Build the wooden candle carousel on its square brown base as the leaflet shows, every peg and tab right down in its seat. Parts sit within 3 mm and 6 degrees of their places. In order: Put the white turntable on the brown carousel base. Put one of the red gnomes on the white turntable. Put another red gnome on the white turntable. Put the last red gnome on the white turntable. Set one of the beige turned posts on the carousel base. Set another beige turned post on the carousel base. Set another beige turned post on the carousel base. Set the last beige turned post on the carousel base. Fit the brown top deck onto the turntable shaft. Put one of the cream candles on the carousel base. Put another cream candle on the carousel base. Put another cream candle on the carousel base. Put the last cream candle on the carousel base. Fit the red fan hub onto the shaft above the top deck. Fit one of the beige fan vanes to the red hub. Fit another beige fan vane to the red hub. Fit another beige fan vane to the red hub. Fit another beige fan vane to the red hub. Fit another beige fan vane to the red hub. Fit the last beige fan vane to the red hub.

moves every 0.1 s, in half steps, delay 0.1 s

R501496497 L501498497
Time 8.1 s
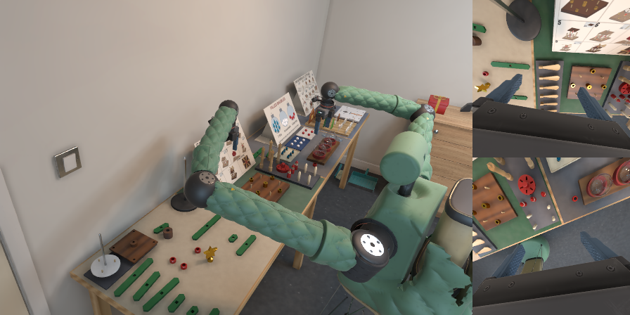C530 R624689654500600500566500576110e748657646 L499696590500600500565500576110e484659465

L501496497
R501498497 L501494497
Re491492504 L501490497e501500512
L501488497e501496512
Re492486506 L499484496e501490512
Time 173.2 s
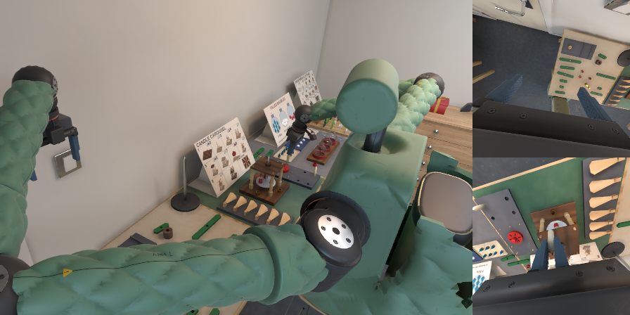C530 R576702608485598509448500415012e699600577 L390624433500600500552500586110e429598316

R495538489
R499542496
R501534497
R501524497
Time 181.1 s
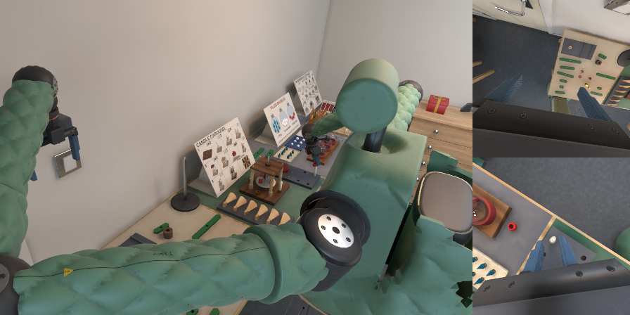C530 R627740654536593510525500403030e688611587 L390624433500600500552500586110e429598316

hold
hold
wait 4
R501510497
R502526499
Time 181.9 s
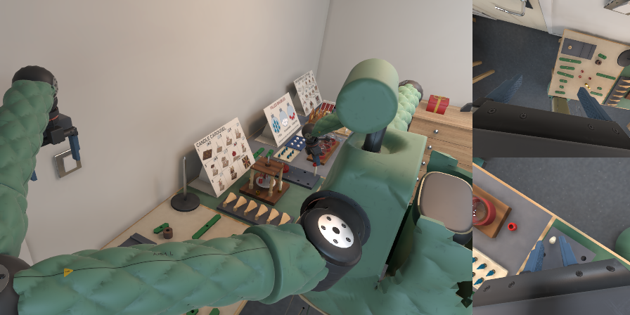C530 R627740654536593510525500403030e688611587 L390624433500600500552500586110e429598316

R502536499
R500534500
R499530498
R501524497
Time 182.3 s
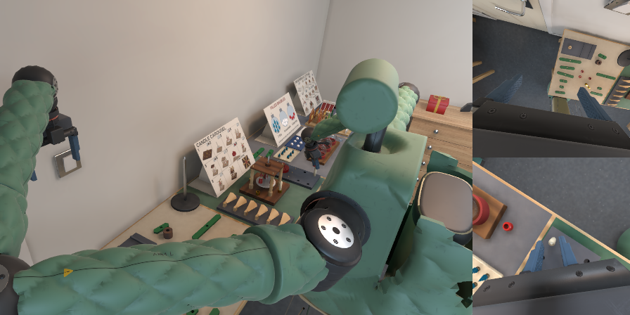C530 R627747654536593509525500403030e685615589 L390624433500600500552500586110e429598316

R501518497
R501514497
R501506497
R501500497
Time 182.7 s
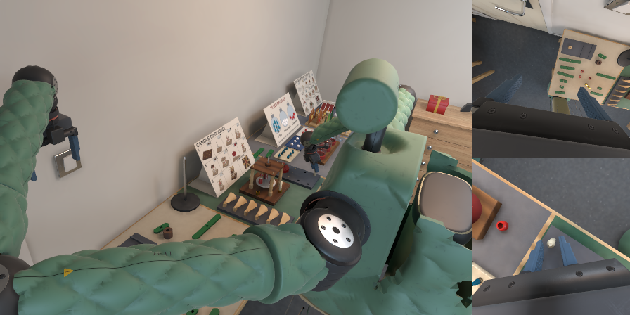C530 R627752654536593510525500403030e684618590 L390624433500600500552500586110e429598315

hold
R501496497500500500470
hold
hold
hold
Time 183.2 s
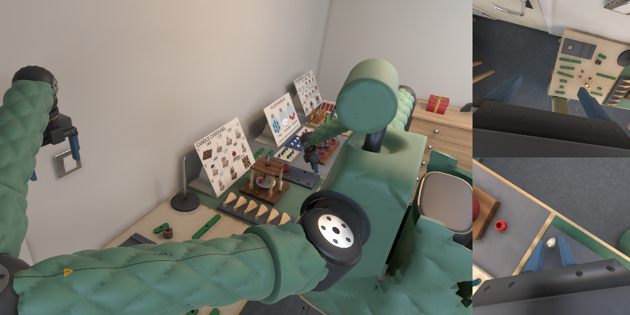C530 R627753654536593509525500403016e684618591 L390624433500600500552500586110e429598316

hold
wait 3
R502488499
R502480499
R501474497
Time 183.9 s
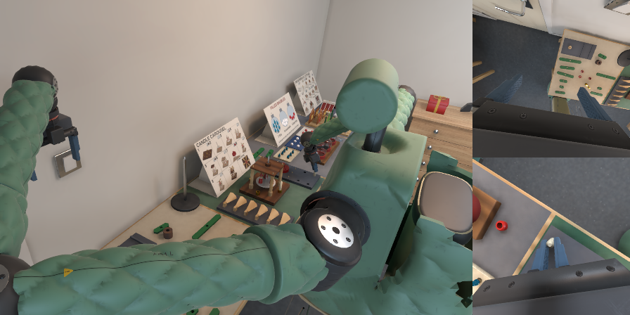C530 R627752654536593509525500403012e684618590 L390624433500600500552500586110e429598316

R501470497
R501456497
R499436496
R488414489500496500500e517476486
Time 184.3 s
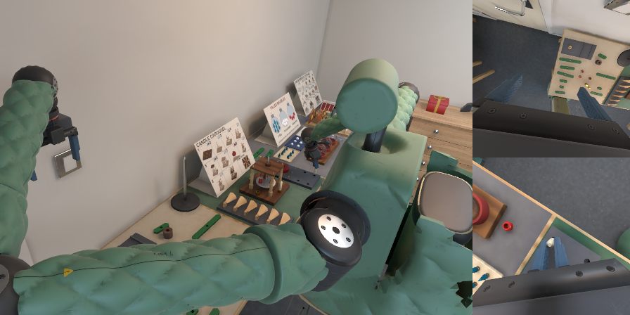C530 R627745654536593510525500403012e686614589 L390624433500600500552500586110e429598315

R471402479500492500500e520478484
R452402465500486500500
R434412453499480498500
R422428447499478498500
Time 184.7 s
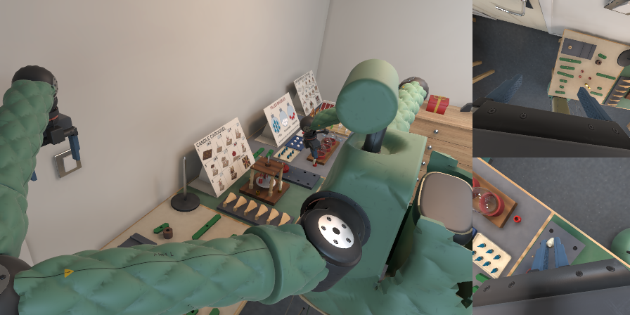C530 R620726649535593513532501405012e691607585 L390624433500600500552500586110e429598315

R415440444500476500500
R411450442500476500500
R409456439500476500500
R407462436500476500500
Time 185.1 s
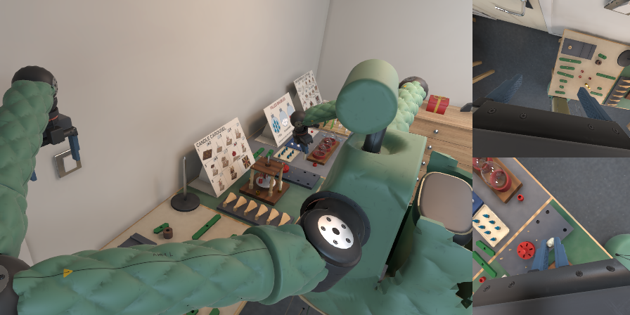C530 R602714638533593518548500412012e690607585 L390624433500600500552500586110e429598316

R407464436500476500500
R405470437500476500500
R402472436500474500500
R401476435500474500500
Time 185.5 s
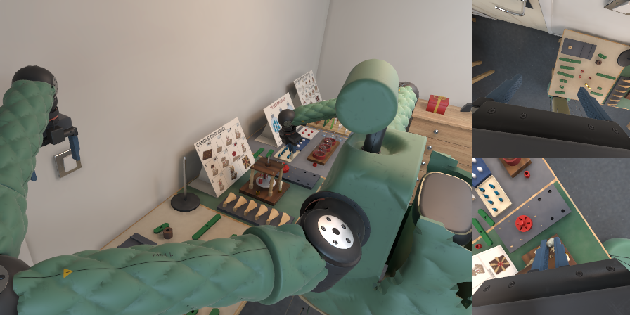C530 R582708625529593524563500422012e685614589 L390624433500600500552500586110e429598316

R403480433500476500500
R408486437500476500500
R412490439500476500500
R418494445500478500500e427570531
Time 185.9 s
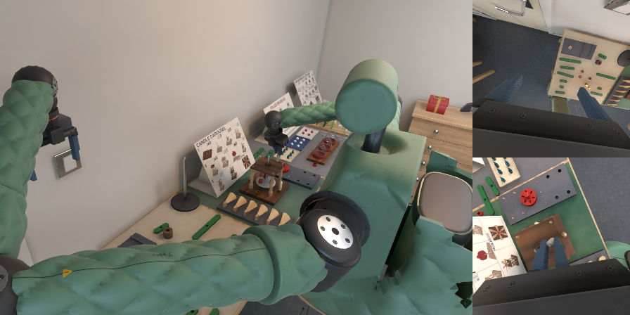C530 R562705612524593529576500435012e675627596 L390624433500600500552500586110e429598316

R427496451500480500500e431564526
R437500458500484500500e437558522
R453508464500486500500e447552515
R465512473e455540512
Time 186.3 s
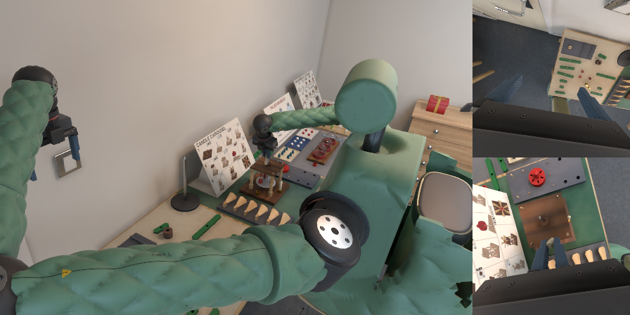C530 R547705603521593531584500445012e662639601 L390624433500600500552500586110e429598316

R474520479500494500500
R488534489
R497550495
R501568497
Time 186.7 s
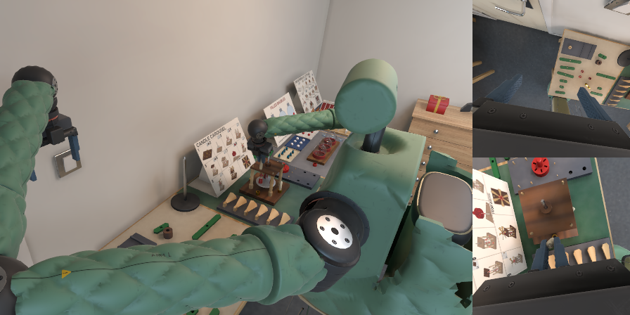C530 R543711600520593532586500449012e656645602 L390624433500600500552500586110e429598316

R502582499
R503584498
R501578497
R499562498
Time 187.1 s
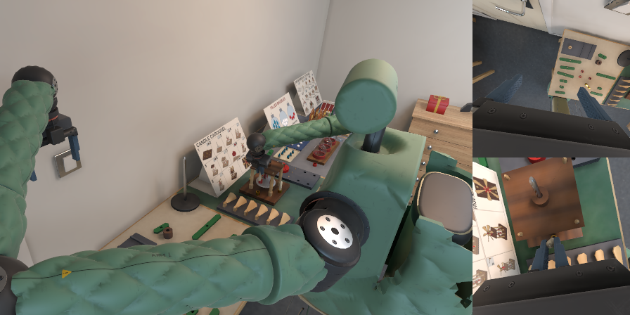C530 R542730600520593532586500448012e654652602 L390624433500600500552500586110e429598316

R501552497
R501534497
R502524496
hold
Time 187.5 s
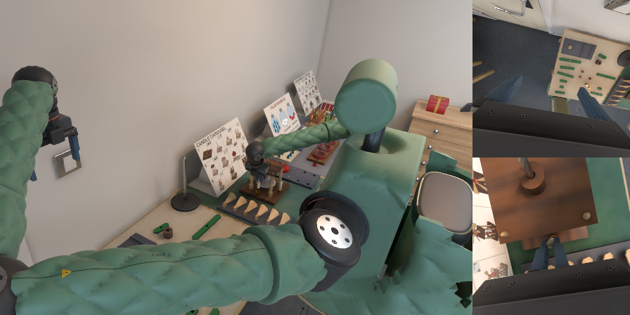C530 R542738600520593532586500449012e653655601 L390624433500600500552500586110e429598316

R502502499
hold
hold
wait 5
R502506499
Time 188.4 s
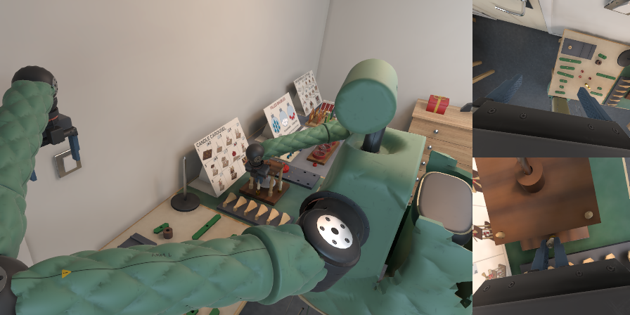C530 R543740600519593532586500449012e653655601 L390624433500600500552500586110e429598316

R500516500
R500520500
R502514499
R501510497
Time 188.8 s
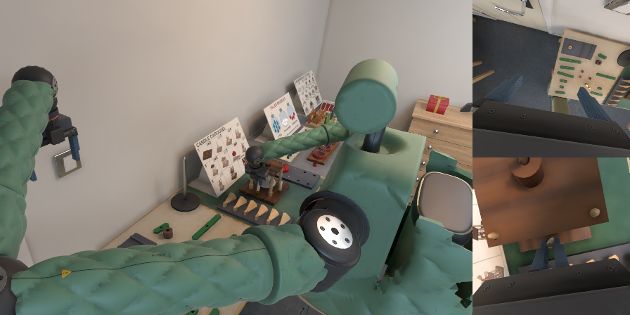C530 R542743600520593532586500448012e652657601 L390624433500600500552500586110e429598316

R501510497
R501512497
R502512499
R502514499501500502500
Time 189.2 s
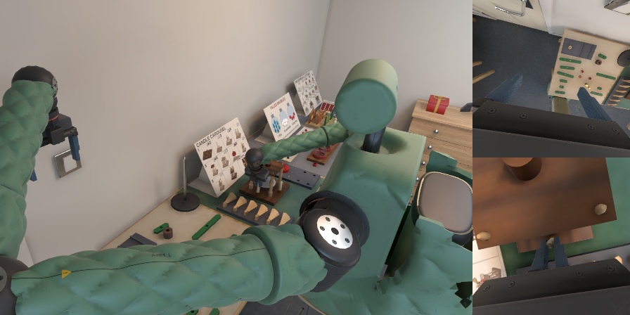C530 R542746600520593532586500448012e652658601 L390624433500600500552500586110e429598316

R502512499
R502506499
hold
hold
R501500497500500500510
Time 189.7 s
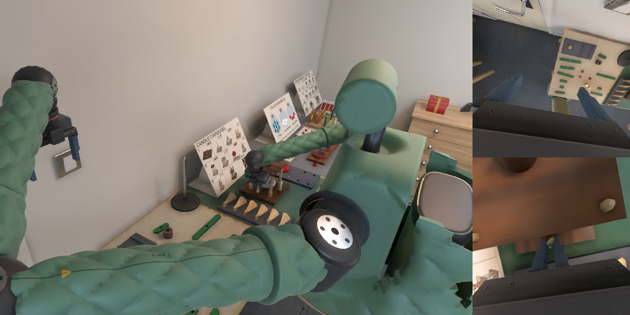C530 R543748600519593532586501448012e652659601 L390624433500600500552500586110e429598316

hold
hold
hold
hold
hold
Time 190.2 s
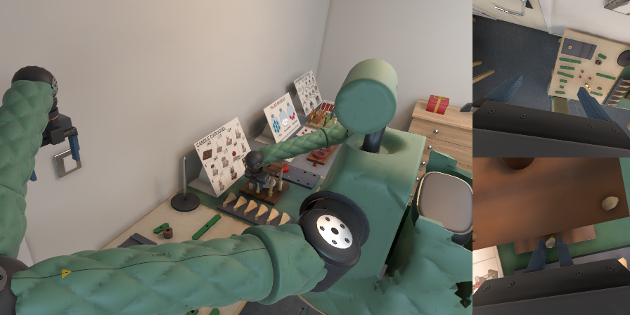C530 R543749600519593532586500448022e651659601 L390624433500600500552500586110e429598316

R502476499
R502456499
R500444500
R501442497
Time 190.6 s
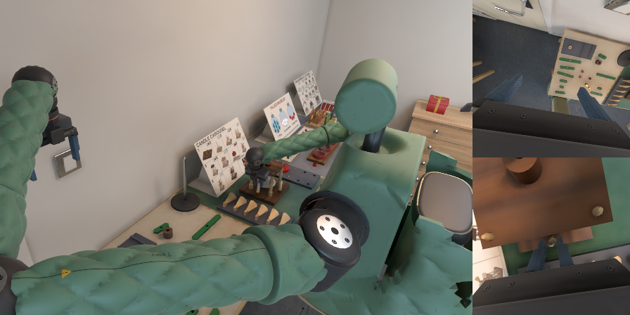C530 R543743600519593532586501448022e652657601 L390624433500600500552500586110e429598316

R502428499
R502416499
R502402499
R506392501500500500520
